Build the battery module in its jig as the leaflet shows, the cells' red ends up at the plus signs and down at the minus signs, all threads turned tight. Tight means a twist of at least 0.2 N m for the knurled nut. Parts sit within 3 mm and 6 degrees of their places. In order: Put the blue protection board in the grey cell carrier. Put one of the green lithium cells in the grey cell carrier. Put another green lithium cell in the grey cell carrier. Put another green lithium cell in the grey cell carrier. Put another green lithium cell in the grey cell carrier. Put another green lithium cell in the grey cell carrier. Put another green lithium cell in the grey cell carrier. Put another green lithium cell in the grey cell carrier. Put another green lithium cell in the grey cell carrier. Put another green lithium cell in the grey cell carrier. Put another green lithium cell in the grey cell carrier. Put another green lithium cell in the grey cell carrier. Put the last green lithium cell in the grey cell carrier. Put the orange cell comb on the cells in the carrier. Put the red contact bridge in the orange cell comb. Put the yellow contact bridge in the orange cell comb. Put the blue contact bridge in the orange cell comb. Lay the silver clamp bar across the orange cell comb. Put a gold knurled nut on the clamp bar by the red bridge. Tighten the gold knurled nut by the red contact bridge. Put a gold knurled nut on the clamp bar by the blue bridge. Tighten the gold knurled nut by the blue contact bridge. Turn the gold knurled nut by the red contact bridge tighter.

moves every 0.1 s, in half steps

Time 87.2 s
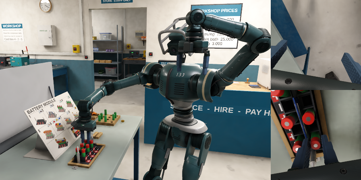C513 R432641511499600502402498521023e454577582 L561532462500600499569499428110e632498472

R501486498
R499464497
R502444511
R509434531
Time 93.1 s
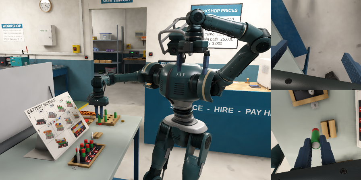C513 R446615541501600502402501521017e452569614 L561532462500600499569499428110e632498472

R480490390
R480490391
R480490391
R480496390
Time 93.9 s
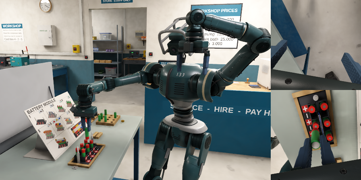C513 R437617496501600502402501521017e457568566 L561532462500600499569499428110e632498472

R494542472
R495528492
hold
hold
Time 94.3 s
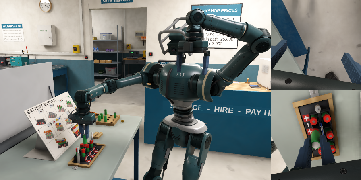C513 R437623492501600502402500521017e460569562 L561532462500600499569499428110e632498472

hold
R499518502499500502500
R499538502
R497552501502500501500
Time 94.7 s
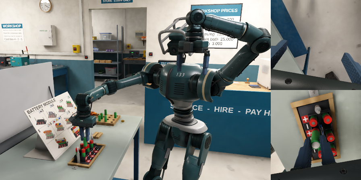C513 R436628492500600501402500521017e460571563 L561532462500600499569499428110e632498472

R498556499
R500554500
R500544500
R499534502
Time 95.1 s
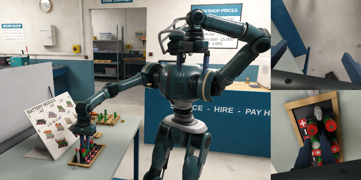C513 R436639492500600502402500521017e462576561 L561532462500600499569499428110e632498472

R500522500
R500512500
hold
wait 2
R499504502500500500510
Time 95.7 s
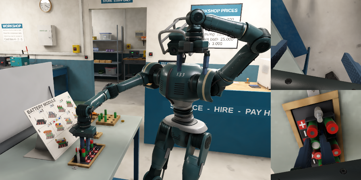C513 R437641492500600502402499521017e462577561 L561532462500600499569499428110e632498472

R499504502500500500506
hold
hold
R501488498
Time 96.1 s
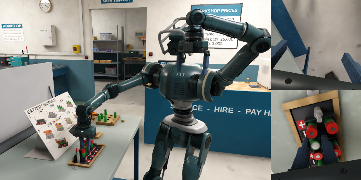C513 R436641492500600502402499521023e462577561 L561532462500600499569499428110e632498472

R501470498
R501460509
R501464526
R503472553500500500508
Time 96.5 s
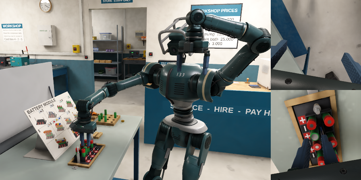C513 R437635495499600502402499521023e459575565 L561532462500600499569499428110e632498472

R505480581
R507488604
R509492611
R509496611
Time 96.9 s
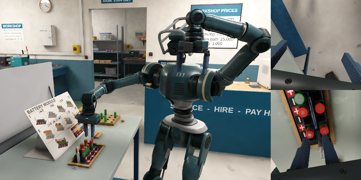C513 R438631515499600502402499521030e452575587 L561532462500600499569499428110e632498471

R509498611
R510500613
R509498611
R508498612501500498500
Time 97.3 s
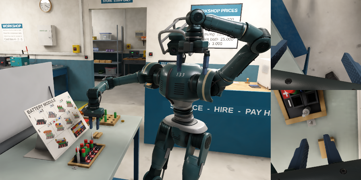C513 R440630539499600502402499521031e452573611 L561532462500600499569499428110e632498471

R509498611
R509498611
R509498611501500498500
R509498611
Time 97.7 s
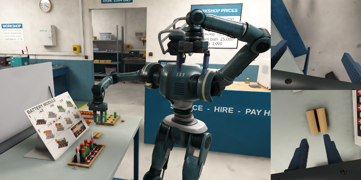C513 R442630563500600502402500521031e459567634 L561532462500600499569499428110e632498471

R508496608
R509498611
R508498608
R507502610
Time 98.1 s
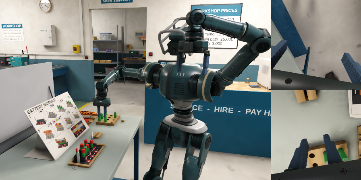C513 R444629586500600502402500521031e472557653 L561532462500600499569499428110e632498471

R509506606
R507510588e557464541
R505516564
R502514535
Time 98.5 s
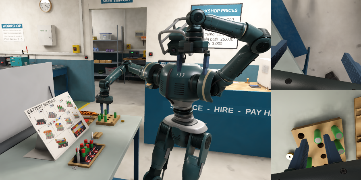C513 R445631605501600501402500521031e484548662 L561532462500600499569499428110e632499472

R501508515501500498500
hold
hold
hold
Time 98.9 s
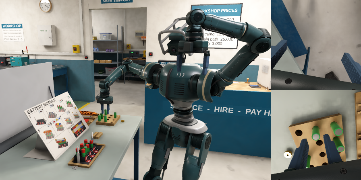C513 R446632607501600502402501521031e485548663 L561532462500600499569499428110e632499472

R498518499
R499536497
R501540498
R500532500
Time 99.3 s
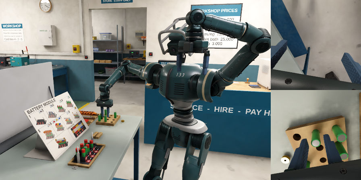C513 R446639607501600502402501521031e482549661 L560532462500600499569499428110e632499472

R500518500
hold
hold
R500500500500500500469
hold
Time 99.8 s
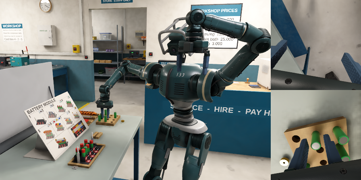C513 R446640607501600502402501521030e482550661 L561532462500600499569499428110e632499472

hold
hold
hold
hold
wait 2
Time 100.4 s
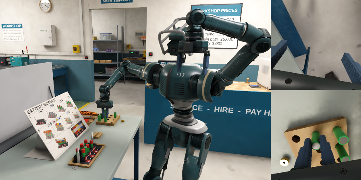C513 R446640607501600502402501521017e482550661 L561532462500600499569499428110e632499472

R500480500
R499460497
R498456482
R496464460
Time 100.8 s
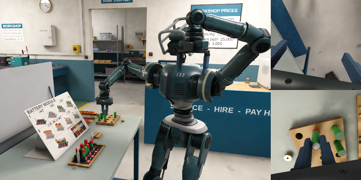C513 R445633604501600502402501521017e483549661 L561532462500600499569499428110e632499472

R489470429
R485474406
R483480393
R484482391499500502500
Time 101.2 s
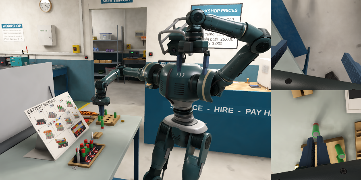C513 R442628584502600502402501521002e472557653 L561532462500600499569499428110e632499472

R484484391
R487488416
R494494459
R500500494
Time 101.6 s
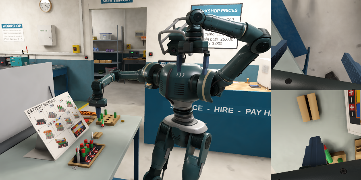C513 R440626570501600502402500521000e462565640 L560532462500600499569499428110e632499472

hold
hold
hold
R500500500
